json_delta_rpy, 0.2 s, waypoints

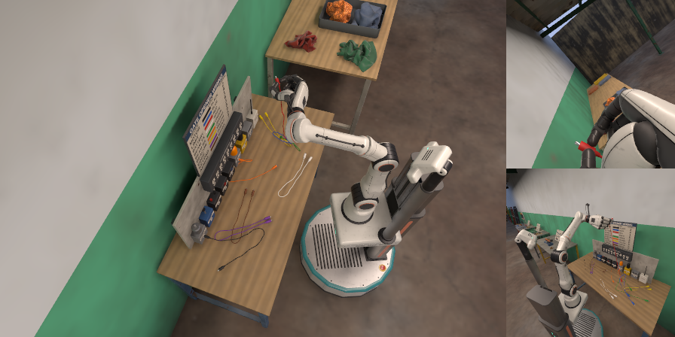R 470 -291 754, 60 -75 -26, -78 -63 0, 0, tips 26 51 155, 26 79 157, 9 64 89, -14 61 79, -31 59 72. Base. Camera 560 721 1819, 2 -50 -87, -100 5 -5

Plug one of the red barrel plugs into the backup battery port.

{"arm": {"position": {"x": -25.6, "y": -23.8, "z": -1.0}, "rotation": {"roll": 2.8, "pitch": 2.2, "yaw": -0.5}, "thumb": {"thumb_x": 2.9, "thumb_y": 11.3, "thumb_z": -5.1}, "index": {"index_x": 2.5, "index_y": -11.3, "index_z": -6.4}, "middle": {"middle_x": 0.0, "middle_y": -0.6, "middle_z": -0.3}, "ring": {"ring_x": -0.2, "ring_y": 0.4, "ring_z": -0.4}, "little": {"little_x": 0.7, "little_y": -0.2, "little_z": 0.5}}}
